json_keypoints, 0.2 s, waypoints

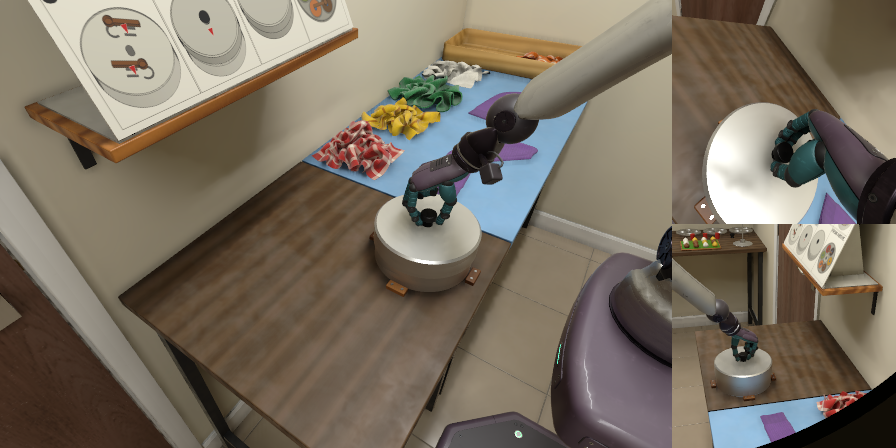R 426 -126 949, -5 -2 -100, 93 36 -5, 22, tips 15 23 124, 24 61 125, 6 60 125, -10 43 56, -22 42 51. Base. Camera 226 444 1465, 44 -60 -67, -82 -57 -3
{"arm": {"points": [431.5, -124.3, 1068.4, 406.2, -133.6, 949.6, 445.7, -118.6, 947.6], "thumb": [15.0, 23.4, 124.1], "index": [24.1, 61.0, 125.4], "middle": [5.8, 60.4, 124.7], "ring": [-10.1, 42.7, 55.8], "little": [-21.9, 41.8, 50.7]}, "base": [0.0, 0.0, 0.000]}

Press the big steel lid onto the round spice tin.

{"arm": {"points": [431.2, -124.3, 1069.9, 395.9, -137.4, 951.7, 454.9, -114.9, 948.5], "thumb": [15.0, 14.4, 124.1], "index": [24.6, 76.0, 125.4], "middle": [5.8, 76.0, 124.7], "ring": [-10.1, 40.7, 58.3], "little": [-21.4, 39.8, 52.7]}, "base": [0.0, 0.1, 0.000]}
